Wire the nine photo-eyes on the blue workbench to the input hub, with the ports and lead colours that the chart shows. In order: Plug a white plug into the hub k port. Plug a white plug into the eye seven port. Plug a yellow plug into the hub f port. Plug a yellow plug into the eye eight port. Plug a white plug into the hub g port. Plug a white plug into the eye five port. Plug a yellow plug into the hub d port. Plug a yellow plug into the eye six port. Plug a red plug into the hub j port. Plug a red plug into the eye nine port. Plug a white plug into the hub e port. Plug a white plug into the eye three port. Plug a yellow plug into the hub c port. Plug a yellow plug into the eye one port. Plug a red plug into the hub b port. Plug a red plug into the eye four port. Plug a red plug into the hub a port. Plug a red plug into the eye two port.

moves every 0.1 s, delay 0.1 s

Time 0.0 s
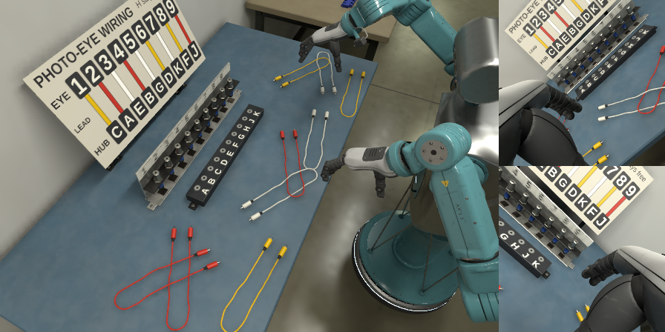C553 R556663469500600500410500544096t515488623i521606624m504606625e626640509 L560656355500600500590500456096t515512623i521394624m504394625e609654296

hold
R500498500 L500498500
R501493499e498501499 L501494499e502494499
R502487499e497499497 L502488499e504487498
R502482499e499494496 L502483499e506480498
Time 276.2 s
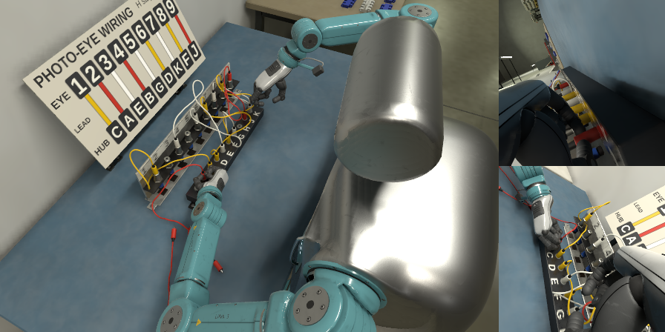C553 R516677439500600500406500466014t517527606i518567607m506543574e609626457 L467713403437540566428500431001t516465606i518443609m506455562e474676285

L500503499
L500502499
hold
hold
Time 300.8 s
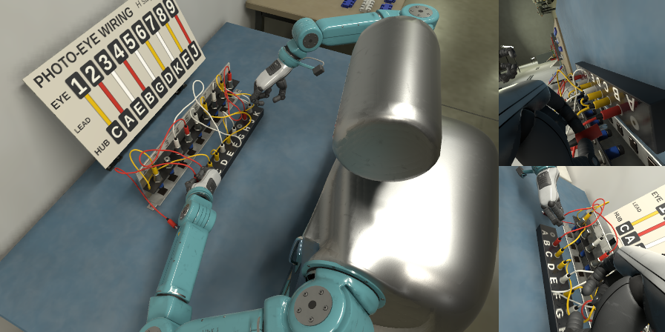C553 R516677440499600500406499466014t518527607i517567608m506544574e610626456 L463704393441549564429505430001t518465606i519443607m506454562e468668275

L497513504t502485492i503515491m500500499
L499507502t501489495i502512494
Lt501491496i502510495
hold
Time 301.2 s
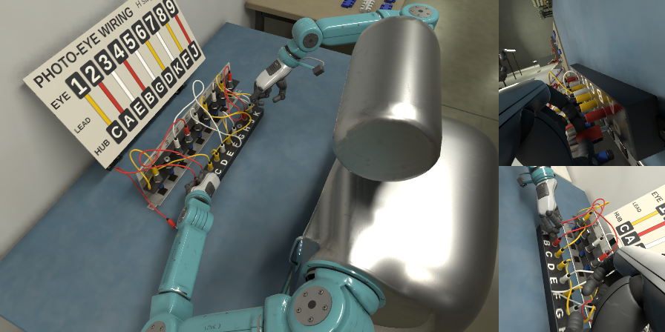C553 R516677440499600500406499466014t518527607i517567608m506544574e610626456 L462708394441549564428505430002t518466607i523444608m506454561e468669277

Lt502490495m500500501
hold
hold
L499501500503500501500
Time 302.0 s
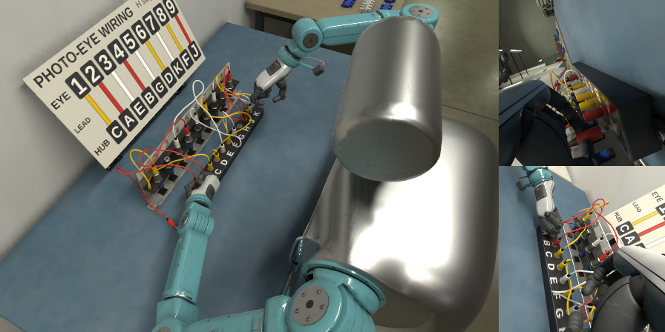C553 R516677440499600500406499466014t518527607i517567608m506544574e610626456 L462709394440542568428508431002t518466607i520444608m506454562e472674276

L500506500
L500505500
L500505499
Lt503488493i502512493
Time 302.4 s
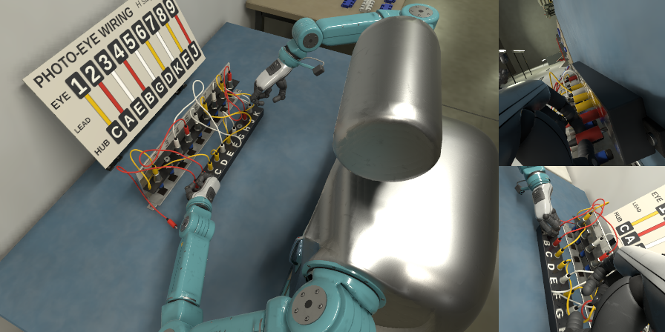C553 R516677440499600500406499466014t518527607i517567608m506544574e610626456 L462711394440541568428509431002t517466606i520444608m506454562e473675275

Lt503486492i502513492
Lt503484491i503515491
Lt504482489i504517489
L500503500t504479487i504519487
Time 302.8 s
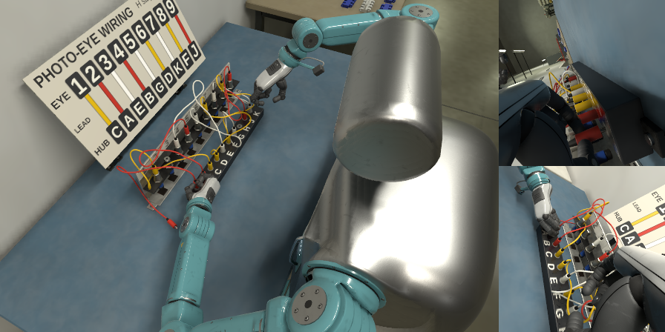C553 R516677440499600500406499466014t518527607i517567608m506544574e610626456 L462711394439541568428508431002t518466606i519444608m506454562e473675275

L500504500
L500506500
L500508499
L500509499
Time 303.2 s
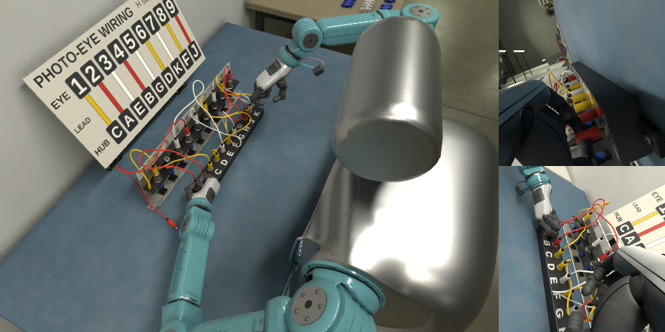C553 R516677439499600500406499466014t518527607i517567608m506544574e610626456 L462711394439541568428509431001t517466606i519444608m506454562e474675276

L500510499
L500511498
L500512498
L499512499
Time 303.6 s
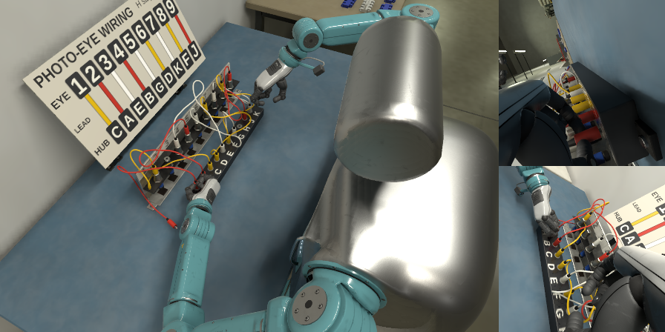C553 R516677439499600500406499466014t518527607i517567608m506544574e610626456 L462713394440540569428509431001t517465606i519443608m506454562e474676276

L499510499
hold
L500507499
L501505499
L501503500
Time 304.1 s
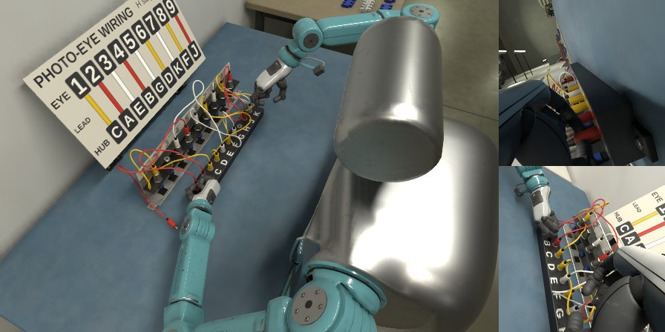C553 R516677439499600500406499466014t518527607i517567608m506544574e610626456 L462713394439541568428509431001t516465606i519444608m506454562e474676276

L501501500
hold
hold
L500500500
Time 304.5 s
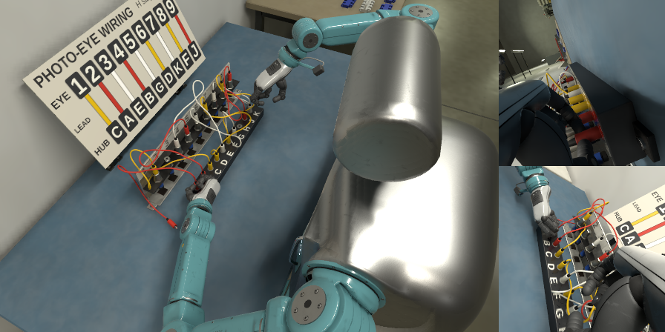C553 R516677440499600500406499466014t518527607i517567608m506544574e610626456 L462712394439541568428508431001t517466606i519444608m506454562e474676276

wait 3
Lt504482490i503517489
Lt502492496i501508496
Lt500501500i500501500
Lt500501500i500499500
Lt500502500i500498500
Lt500502500
Lt500503500i500498499
hold
Li500498500
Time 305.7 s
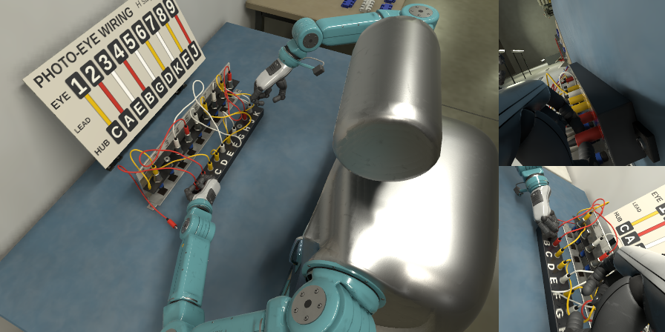C553 R516677440499600500406499466014t518527607i517567608m506544574e610626456 L462713394439541568428508431008t517470607i519440607m506454562e474676276

L503499498t500499499i499497500m500501503
L507497494t500500499i499496501m500501506
L512493486t500501500i499497500
L517487480i500498500m500500506
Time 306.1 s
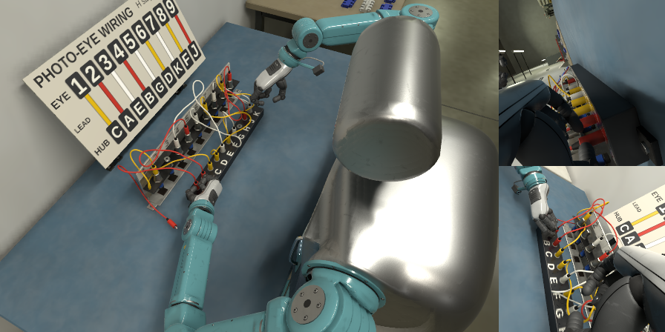C553 R516677440499600500406499466014t518527607i517567608m506544574e610626456 L465711391439541568428508431009t517470606i518436608m506455567e475677272

L523482474t500502501i500497500m500500505
L526479471i500498500m500501505
L521478472497500498500t500502500i500498500
L513479475493500495500
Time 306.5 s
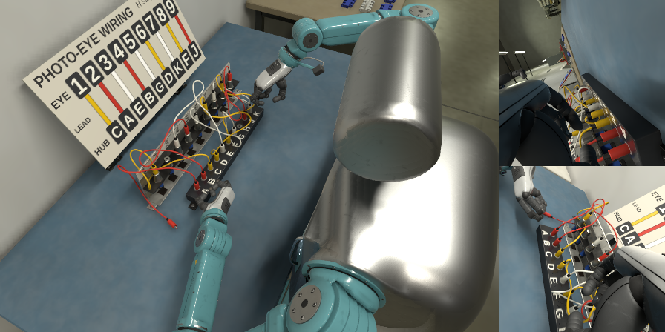C553 R516677439499600500406499466014t518527607i517567608m506544574e610626456 L475702379440543567428508431012t517472607i518433608m506456573e477676260

L497483482488500490500
L481488488482500484500
L472492491479500482500
L468495492478500482500e469440516
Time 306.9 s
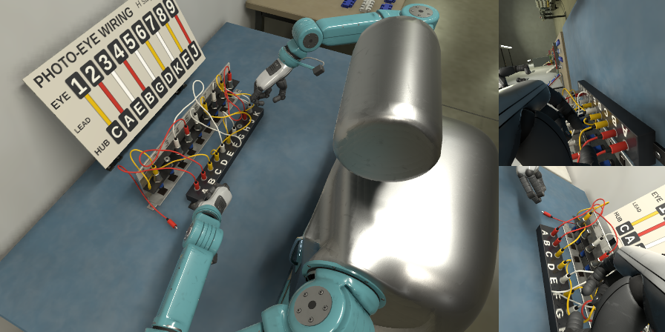C553 R516677440499600500406499466014t518527607i517567608m506544574e610626456 L470698372451568554430505429013t517473607i518433608m506457574e463656260

L467498492479499482500e479452518
L466501493480499482500e487467520
L467509493481499483500
L471523494483499485500
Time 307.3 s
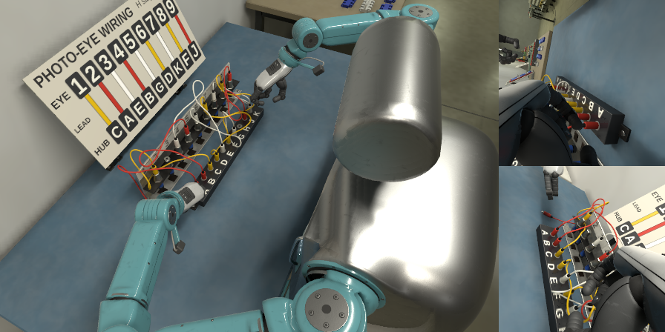C553 R516677440499600500406499466014t518527607i517567608m506544574e610626456 L456700368471591529431502427013t517473607i518433608m506457574e457642268

L477530495487499488500
L484527496491499491500
L491518497494499495500
L496508499
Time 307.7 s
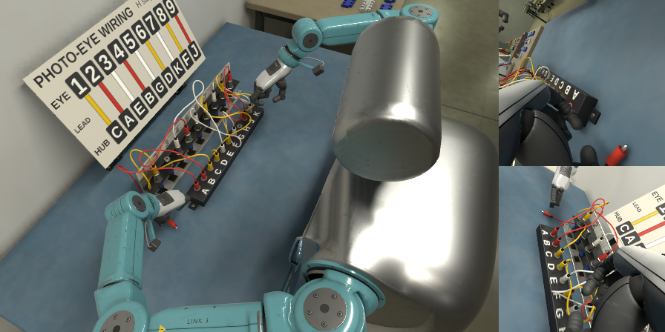C553 R516677440499600500406499466014t518527607i517567608m506544574e610626456 L449711365485598515432500426013t517473607i518433608m506457574e458647277

L499502500
L500500500500500500500
hold
hold
L498506501
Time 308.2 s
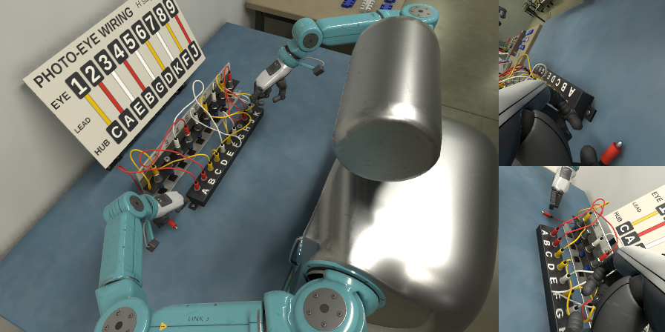C553 R516677440499600500406499466014t518527607i517567608m506544574e610626456 L449712365485598514432500426013t517473607i518433608m506457574e458647277

L495512501
L493520502
L493525503
L495523503
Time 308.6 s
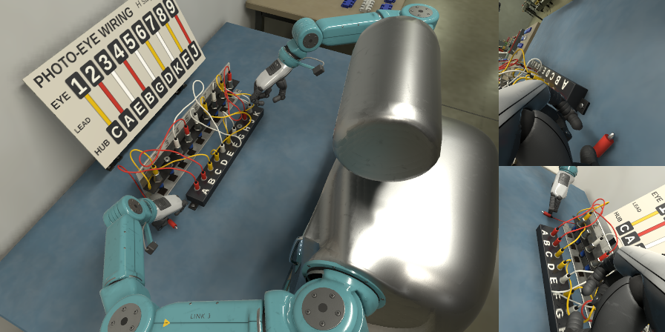C553 R516677440499600500406499466014t518527607i517567608m506544574e610626456 L446720366485598514432500426013t517473607i518433608m506457574e460652281

L497519501
L499513500
L500506500
L500502500
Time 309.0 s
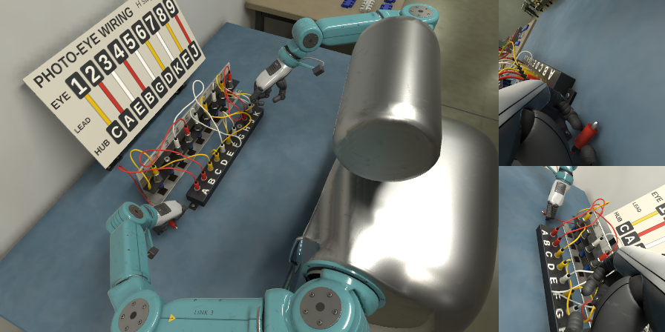C553 R516677440499600500406499466014t518527607i517567608m506544574e610626456 L446725366485598514432500426013t517473607i518433608m506457574e461655283

hold
hold
Lt500497500i500503500
Lt500495500i500505500
Li500505500
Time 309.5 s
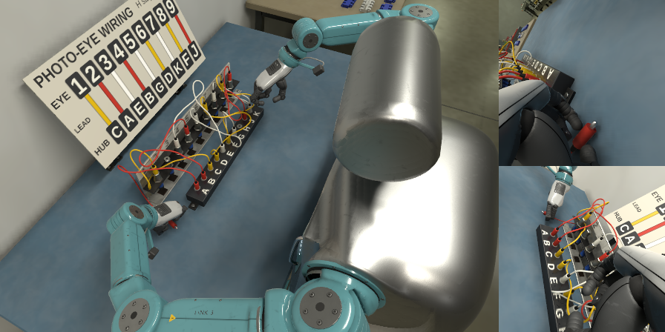C553 R516677440499600500406499466014t518527607i517567608m506544574e610626456 L446726366485598514432500426011t517472607i518434608m506457574e461656283

Lt500497500i500505500
Li500505500
Lt500498500i501505500
Lt500498500i501505500
